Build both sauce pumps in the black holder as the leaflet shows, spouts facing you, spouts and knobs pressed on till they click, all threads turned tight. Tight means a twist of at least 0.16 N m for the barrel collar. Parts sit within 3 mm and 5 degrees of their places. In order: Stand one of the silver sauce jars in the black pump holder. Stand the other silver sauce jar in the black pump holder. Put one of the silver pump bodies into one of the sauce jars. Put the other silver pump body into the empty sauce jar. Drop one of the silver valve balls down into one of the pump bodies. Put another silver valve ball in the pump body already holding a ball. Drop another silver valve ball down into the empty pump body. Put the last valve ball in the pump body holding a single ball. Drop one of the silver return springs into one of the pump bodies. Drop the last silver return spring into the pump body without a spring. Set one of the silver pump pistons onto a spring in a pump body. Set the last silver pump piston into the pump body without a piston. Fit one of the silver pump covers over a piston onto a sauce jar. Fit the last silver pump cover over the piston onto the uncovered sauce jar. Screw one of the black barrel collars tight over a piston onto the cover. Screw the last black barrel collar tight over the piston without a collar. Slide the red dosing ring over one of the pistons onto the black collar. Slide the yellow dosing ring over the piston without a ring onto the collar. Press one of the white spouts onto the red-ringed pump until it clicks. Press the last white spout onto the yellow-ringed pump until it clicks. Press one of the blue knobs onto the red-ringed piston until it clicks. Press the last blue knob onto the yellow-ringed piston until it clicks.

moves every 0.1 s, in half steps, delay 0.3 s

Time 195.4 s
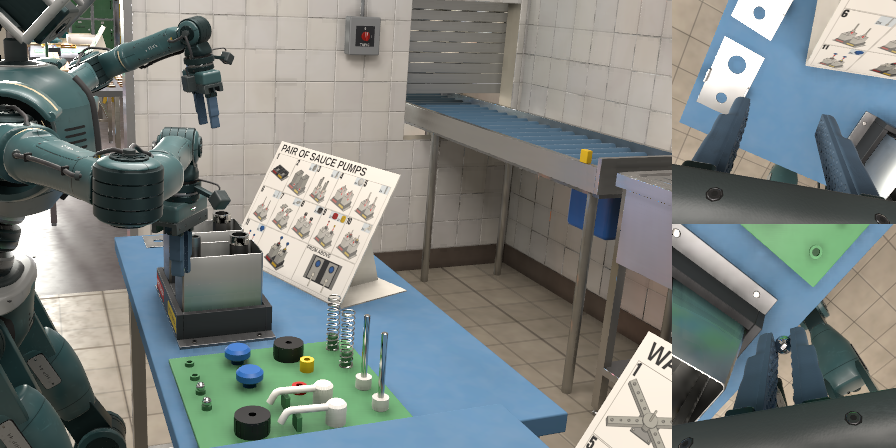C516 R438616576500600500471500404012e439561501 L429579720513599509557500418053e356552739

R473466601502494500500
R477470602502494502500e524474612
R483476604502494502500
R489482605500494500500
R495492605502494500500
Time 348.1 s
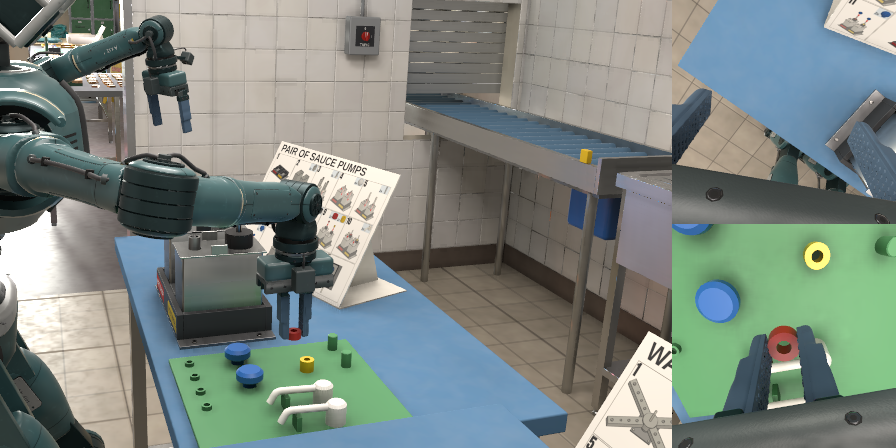C516 R487628546500600501590499544022e450559481 L410579706511599511570500429107e336554712

R444448573500460502500e526474544
R443454576500458500500e527476550
R441458578500458500500
R443460577500458500500
R443462579500458500500
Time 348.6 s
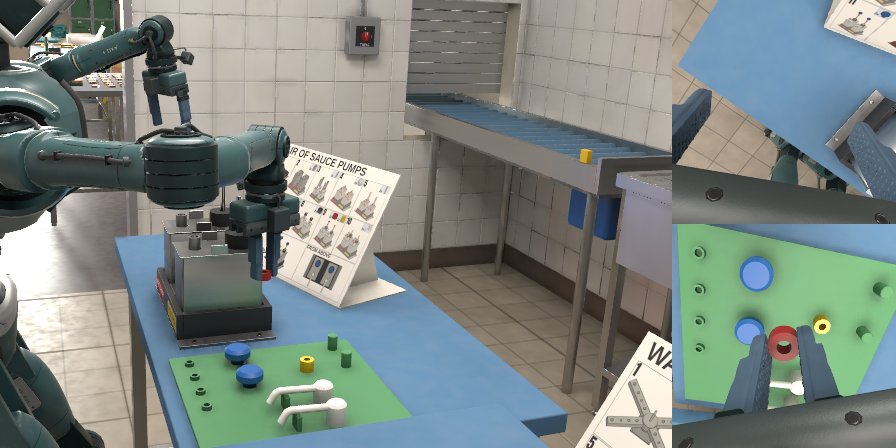C516 R473612565500600500569500573022e456553489 L410578706511599511570500429107e336553712

R443464581500458500500
R447466585500456502500
R450466587500456502500
R456468588500456500500
R460470592502456500500
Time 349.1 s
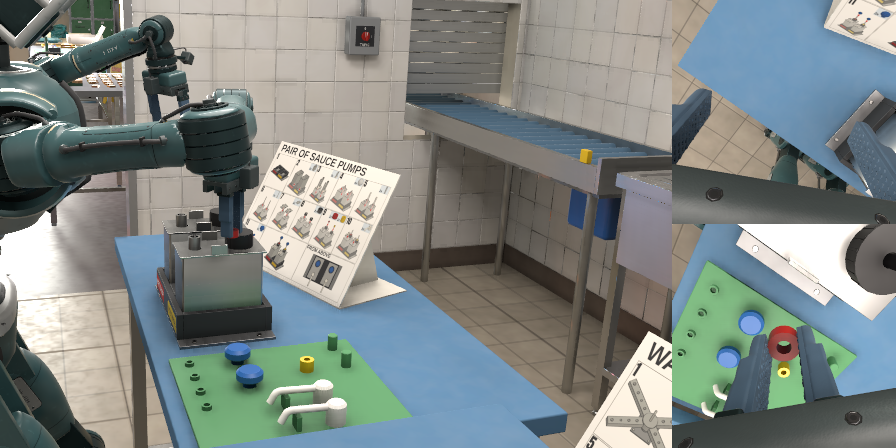C516 R457601586500600500534500594022e463546509 L410578706511599511570500429107e336554712

R464472594502456500500
R471472597502456500500
R479474600500456500500
R487474600500456500500
R495476597502460500500
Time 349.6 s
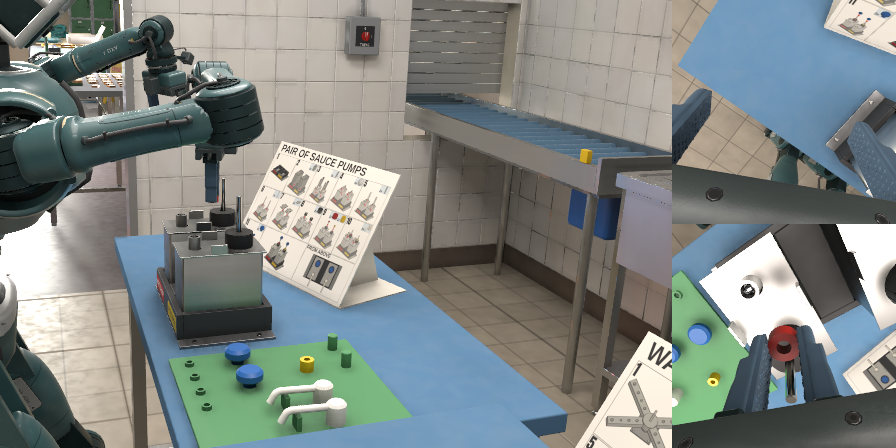C516 R446593611500600500492500600022e464542535 L410578706511599511570500429107e336554712

R502480590502464500500
R504486570502472498500
R506490548502482498500
R506494524502492500500
R503498506502498500500
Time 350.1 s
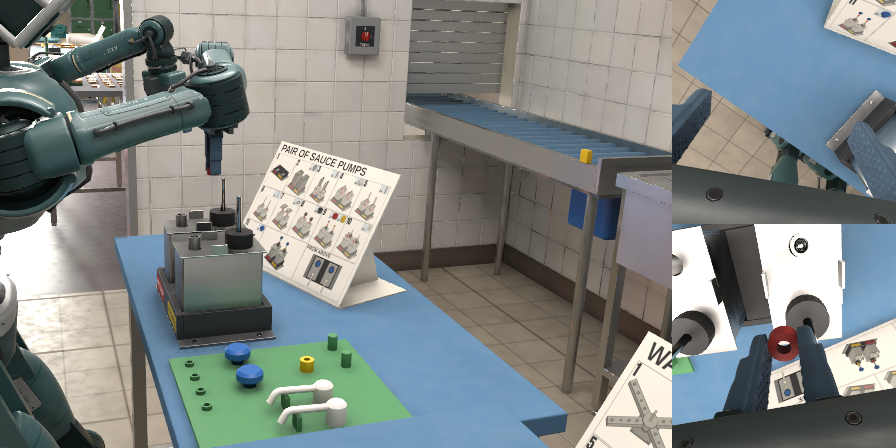C516 R443587637499600499456501590022e456540562 L410579706511599511570500429107e336554712

hold
hold
R514506505
R525512508
R519518506
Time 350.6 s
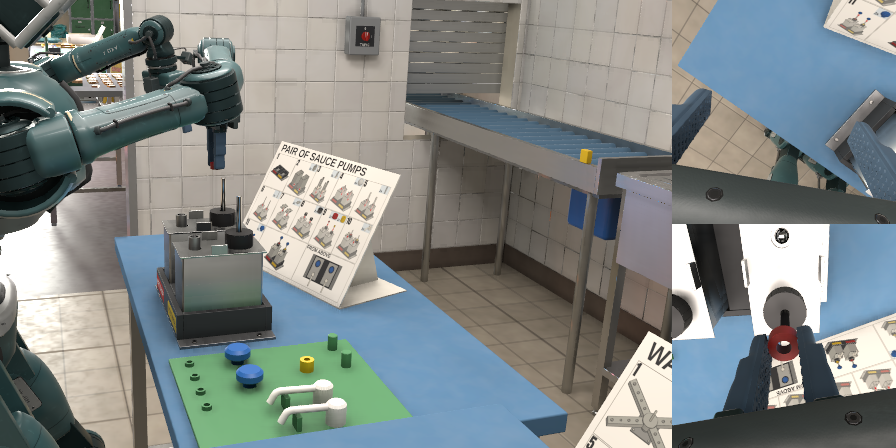C516 R444586642500600500450500587022e453540567 L410578706511599511570500429107e336554712

R506522503
R500520500
R500516500
R502508500
hold
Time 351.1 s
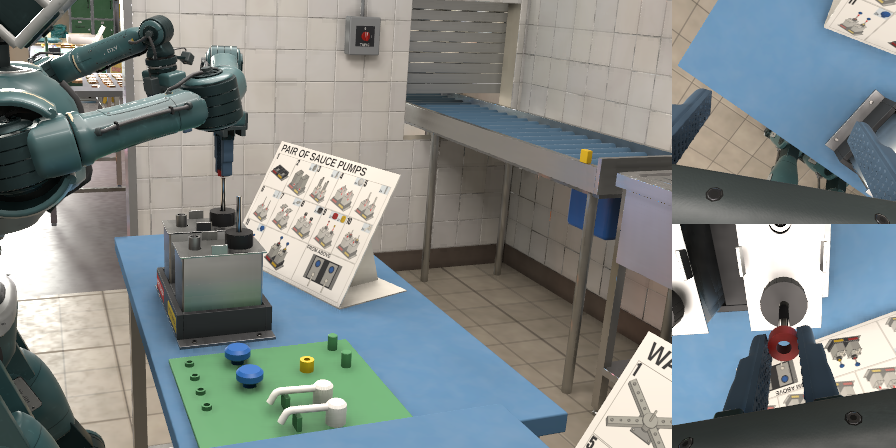C516 R447590643500600500450500587022e453542568 L410578706511599511570500429107e336554712

hold
R500516500
R500532500
R500546500
R500552500500500500520
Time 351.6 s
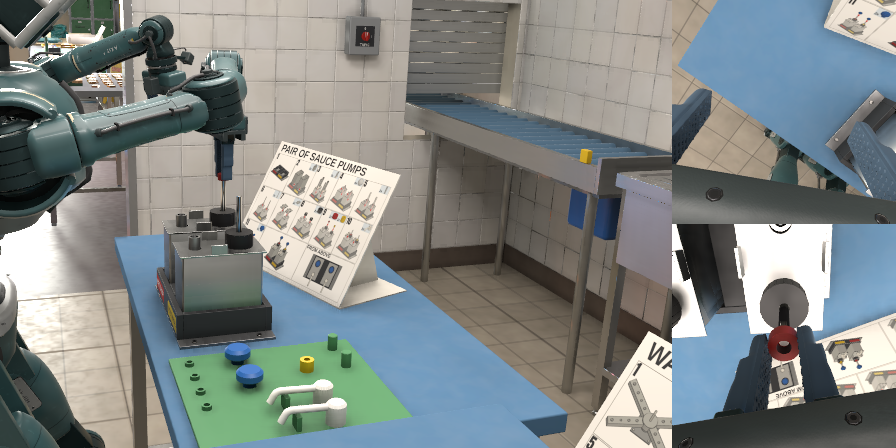C516 R447592643500600500451500587022e454543568 L410578706511599511570500429107e336554712

R502550500
R500542500
R500528500
R500518500
R500508500
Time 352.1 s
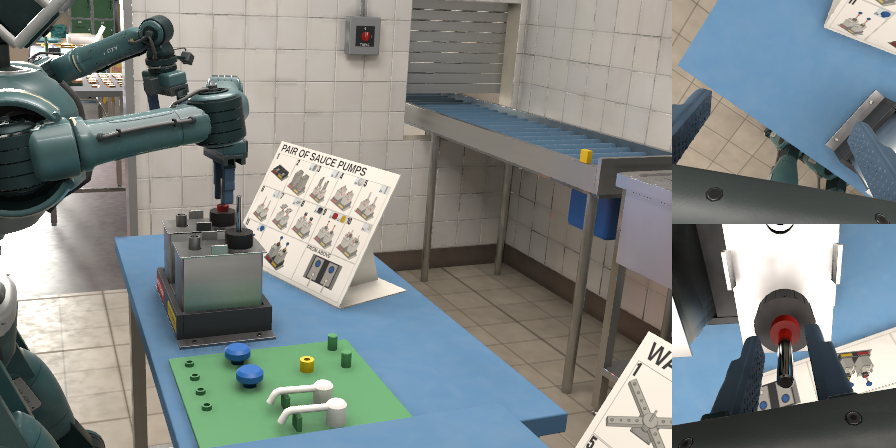C516 R447604643500600500451500587038e455549568 L410579706511599511570500429107e336554712

hold
hold
R500496500
R500480500
R500458500
R500430498
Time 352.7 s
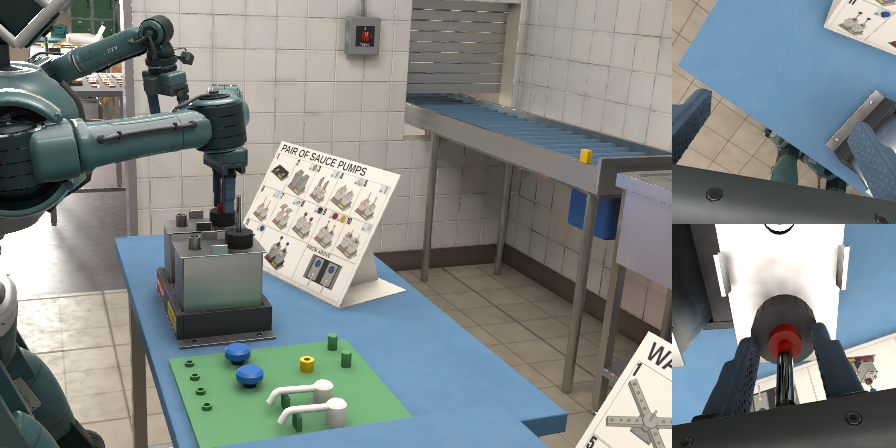C516 R447608643500600500450500587042e455551568 L410578706511599511570500429107e336554712

R503414494
R514422481500496500500
R531442463500490500500
R551474443500484500500
R564506430498480500500
